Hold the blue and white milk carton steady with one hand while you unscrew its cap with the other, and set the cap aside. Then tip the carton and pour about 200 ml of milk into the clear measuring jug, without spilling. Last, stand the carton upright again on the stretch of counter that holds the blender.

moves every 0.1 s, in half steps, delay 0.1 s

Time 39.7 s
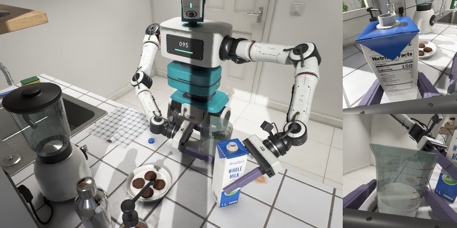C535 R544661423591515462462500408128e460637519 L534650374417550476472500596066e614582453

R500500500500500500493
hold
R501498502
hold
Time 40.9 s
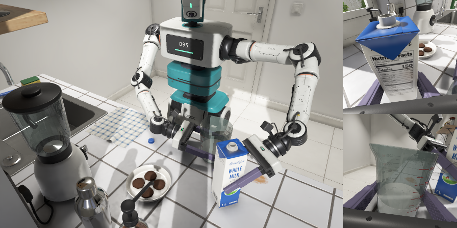C535 R544661423591516462462500408108e460637519 L534650374417550476472500596066e614582453

R500498500500500500504
hold
hold
hold
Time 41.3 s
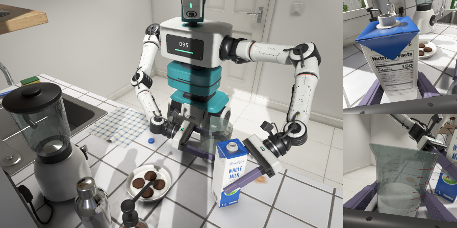C535 R544661423591516462462500408108e460637519 L534650374417550476472500596066e614582453

R501498502
hold
hold
R501488502
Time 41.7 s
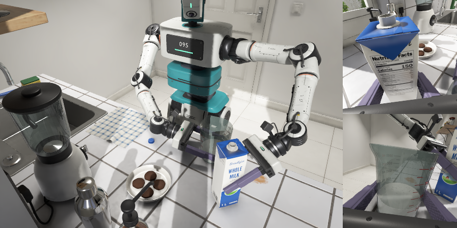C535 R544661422591516462461500408108e460637519 L534650374417550476472500596066e614582453

R501476502
R500468500
R498466501
R499478502
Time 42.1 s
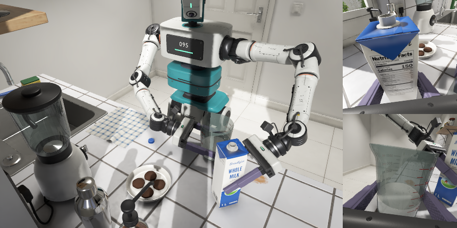C535 R544656422591516462462500408108e458636519 L534650374417550476472500596066e614582453

R501490502
hold
hold
R489488497496506501500 L501496502
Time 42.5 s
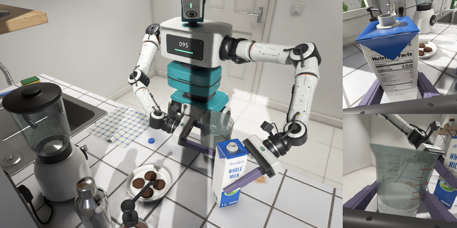C535 R544654422591516462462500408108e457635518 L534650374417550476472500596066e614582453

R478476494490514503500
R462464490485520506500
R453456486483524507500
R448452485483528507500
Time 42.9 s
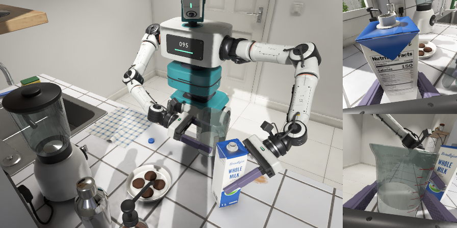C535 R539650421587516452453493412108e449635521 L534650374417550476472500596066e614582453

R449450487482528509500
R451448487482526509500
R451450487481526507500
R453452486481528507500
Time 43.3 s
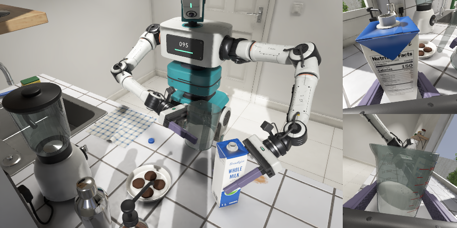C535 R526639417571513431435477428108e436627524 L534650374417550476472500596066e614582453

R450452485481528507500
R450452483484528509500
R450452483482530509500
R452454482482530509500
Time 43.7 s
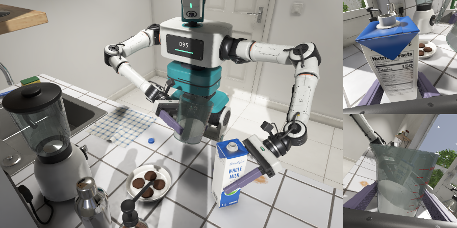C535 R516629414554506416423464448108e430604522 L534650374417550476472500596066e614582453

R452456482482528509500
R453456482482528509500
R454456484481528507500
R456458485481528507500
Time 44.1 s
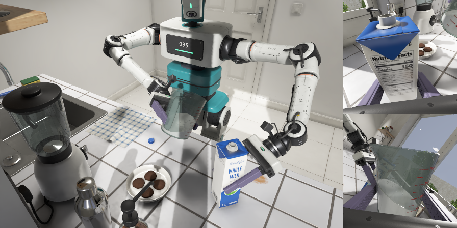C535 R506621410536499407417454468108e432592521 L534650374417550476472500596066e614582453

R458458484482528509500
R458462484484528509500
R461464486483528507500
R463464485481528507500 L501490502
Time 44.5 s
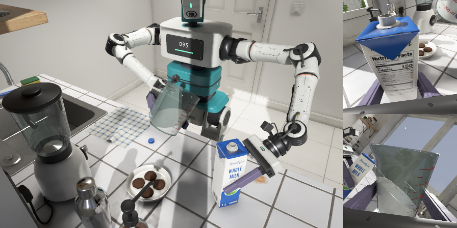C535 R497613406516488402416446493108e435590519 L534650374417550476472500596066e614582453

R465466485481526507500 L501484502
R467470484484526509500 L501478502
R469472484484526509500 L501476502
R471474485483526507500 L501474502
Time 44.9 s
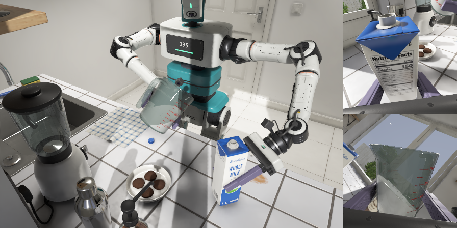C535 R488606402495474404422441521108e441592516 L534647374417550476472500596066e615580453

R472476487485524506500 L501478502
R479480491489518505500 L500482500
R486486495493512504500 L500486500
R495492497
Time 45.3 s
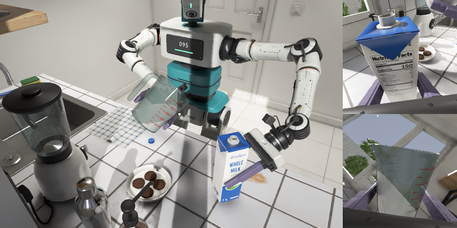C535 R482601399481464409429441539108e448596512 L534643374417550476472500596066e615578454

hold
R501496502
hold
hold
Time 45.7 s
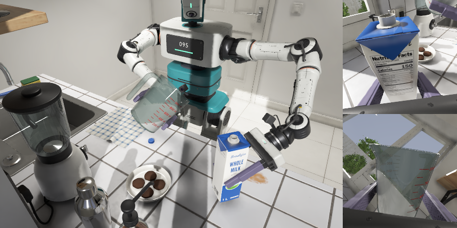C535 R482601399480463409430441540108e449597512 L534643374417550476472500596066e615578454

R501496502500502500500
hold
hold
hold
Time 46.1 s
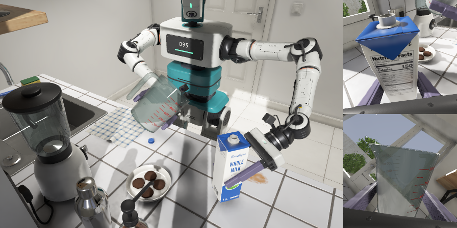C535 R482601399479463409430440540108e450597512 L534643374417550476472500596066e615578454

R501498502
hold
hold
hold
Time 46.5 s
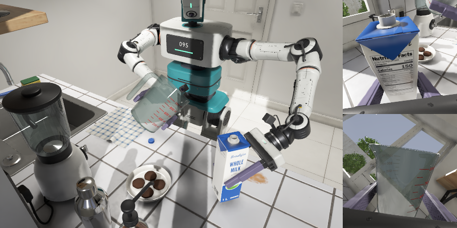C535 R482601399479463409430440540108e450597512 L534643374417550476472500596066e615578454

hold
hold
hold
hold
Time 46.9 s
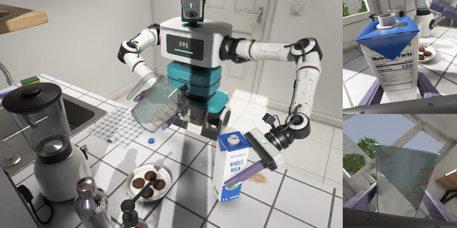C535 R482601399479463409430440540108e450597512 L534643374417550476472500596066e615578454

L495494520501504498500e499486502
L491494542505510495500e500476508
L484492564506516492500e501470512
L479492581508520490500
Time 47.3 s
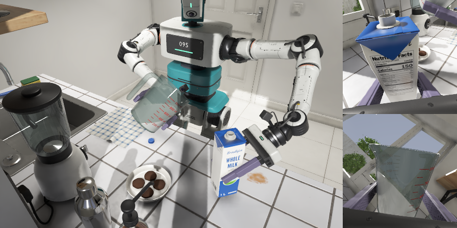C535 R482601399479463409430440540108e450597512 L532642380417553481477499597066e615576455

L476492585508522490500
L477494583508522490500
L476494579508520490500
L473494574508520490500
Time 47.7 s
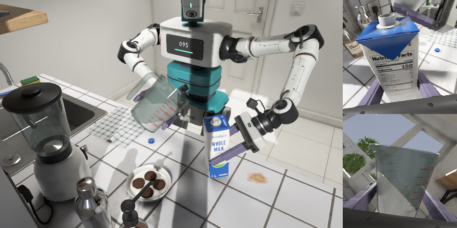C535 R482601399479463409430440540108e450597512 L527642398420560497493494600066e615568458

L469496569508520490500
L468496565506518490500e469470500
L468496558506516490500e466472499
L469496554506516492500e468478496
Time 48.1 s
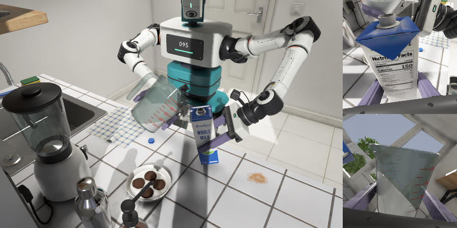C535 R482601399479463409430440540108e450597512 L520641412426566512506490599066e610562458

L476496542505512495500e474484497
L486498525501506498500
L495496512
L499496504502502499500
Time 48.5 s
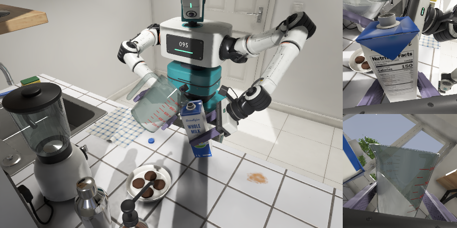C535 R482601399479463409430440540108e450597512 L515642420429568519513487598066e605558458

hold
hold
hold
hold
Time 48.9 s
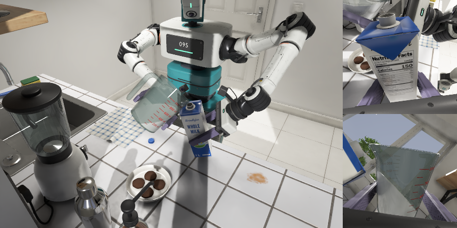C535 R482601399479463409430440540108e450597512 L515642420430568520514486598066e604558458

hold
L502496501
hold
hold
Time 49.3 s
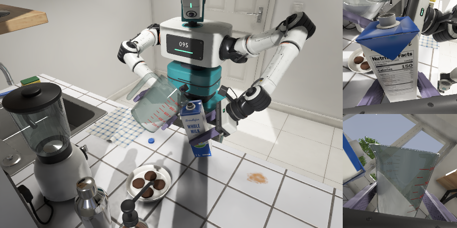C535 R482601399479463409430440540108e450597512 L515641420430568520514486598066e604558458

hold
L501496502
hold
hold
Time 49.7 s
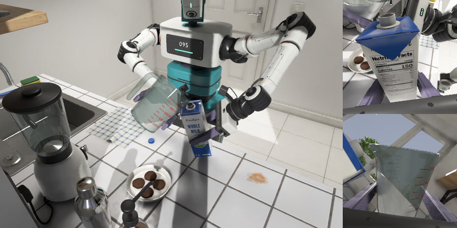C535 R482601399479463409430440540108e450597512 L515641420430568520514486598066e604558458

hold
R500496500497500503500
R499494498496500507500
R499492498496500509500
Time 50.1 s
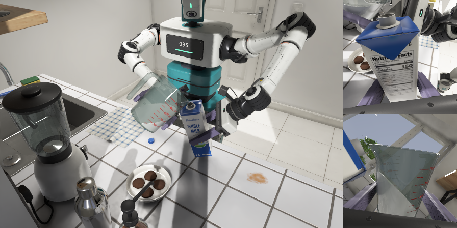C535 R482601399480462410432440541108e450597512 L515641420430568520514486598066e604558458

R499490498496500509500
R499490498496500509500
R499492498496500507500
R500492500497500505500e504494499
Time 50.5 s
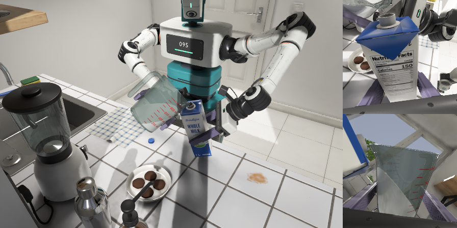C535 R482600398483458411436436543108e450597511 L515641420430568520514486598066e604558458

R501494502499500502500e502494499
Re504492499
hold
hold
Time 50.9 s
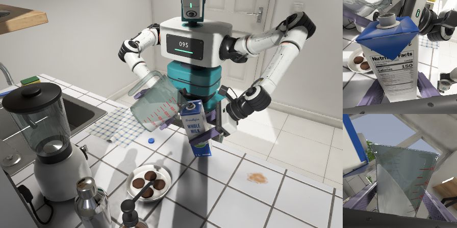C535 R482599398483457411437435543108e451596511 L515641420430568520514486598066e604558458

hold
hold
hold
hold
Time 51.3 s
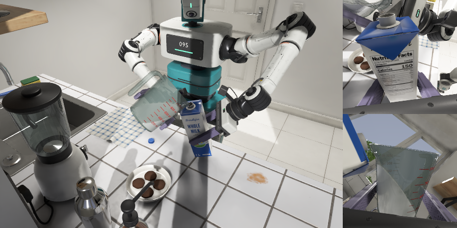C535 R482599398483457411437435543108e451595511 L515641420430568520514486598066e604558458

hold
hold
hold
hold
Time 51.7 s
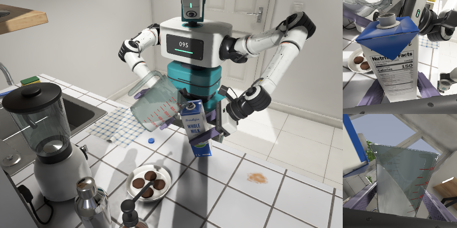C535 R482599398483457411437435543108e451595511 L515641420430568520514486598066e604558458

R502492501499500504500e496502501
R503488503498500507500e492506502
R501488504497500505500e490510503
R501490502497500505500e494508502
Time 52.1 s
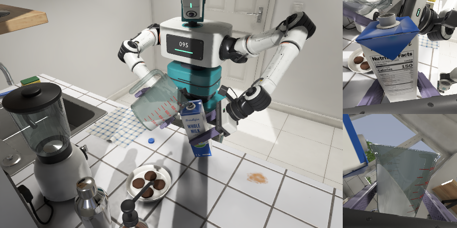C535 R483598398485456412439434544108e451596511 L515641420430568520514486598066e604558458

Re498504501
hold
hold
hold
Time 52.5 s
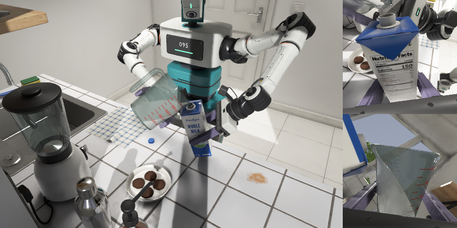C535 R483597398486455412440433544108e450597512 L515641420430568520514486598066e604558458

hold
hold
hold
hold
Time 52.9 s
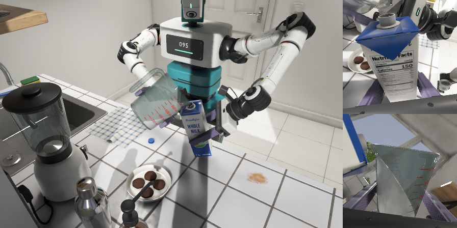C535 R483597398486455412440433544108e450597512 L515641420430568520514486598066e604558458

hold
hold
hold
R501502502501500496500
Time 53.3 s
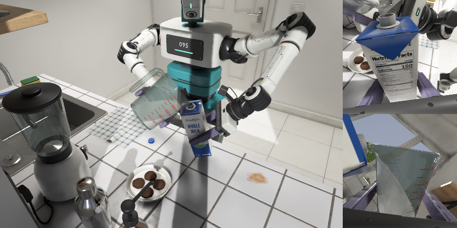C535 R483597398486455412440433544108e450597512 L515641420430568520514486598066e604558458

R500508500502500493500
hold
R498498501499500498500
R499496502
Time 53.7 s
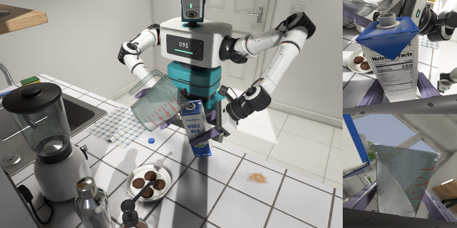C535 R483599398484456412438434544108e450598512 L515641420430568520514486598066e604558458

hold
hold
hold
hold
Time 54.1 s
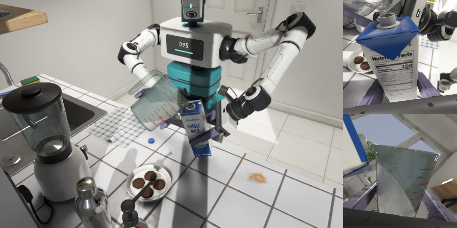C535 R482599398484456412438435544108e450598512 L515641420430568520514486598066e604558458

hold
hold
hold
hold
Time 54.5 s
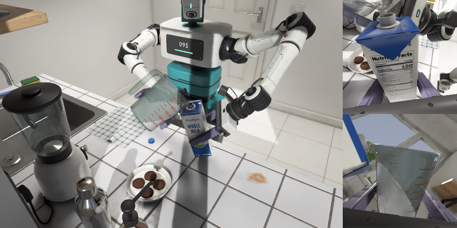C535 R482599398484456412438435544108e450598512 L515641420430568520514486598066e604558458

hold
R505500503
R507500504
R507496504499500504500
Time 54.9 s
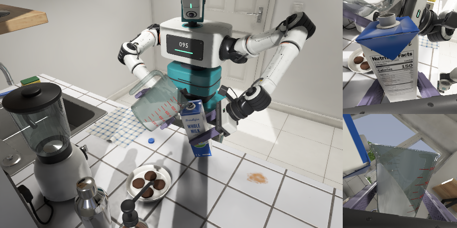C535 R483599398484456412438435544108e450598512 L515641420430568520514486598066e604558458

R502488501496500509500
R501486502496500509500
R501486502496500507500
R501488502497500505500
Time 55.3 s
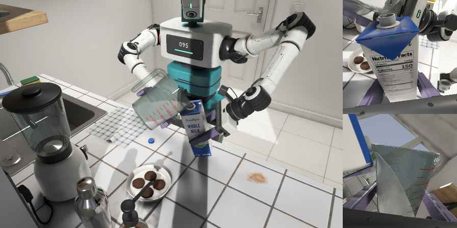C535 R484597399487454412442432545108e450598512 L515641420430568520514486598066e604558458

R500492500499500504500
R500494500499500502500
hold
R501498502
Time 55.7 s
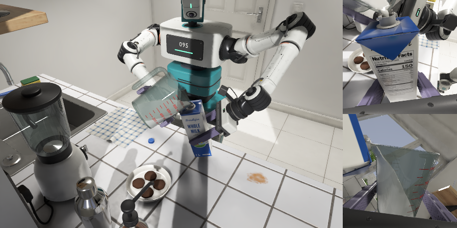C535 R484596399488452413444431546108e450597512 L515641420430568520514486598066e604558458

hold
hold
hold
hold
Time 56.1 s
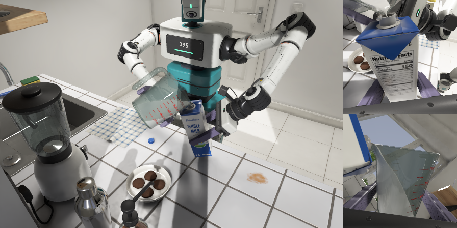C535 R484596399488452413444431546108e450597512 L515641420430568520514486598066e604558458

hold
hold
hold
hold
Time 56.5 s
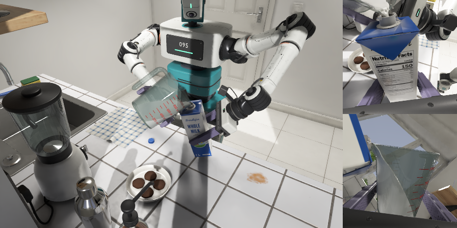C535 R484596399488452413444431546108e450597512 L515641420430568520514486598066e604558458

hold
hold
hold
hold
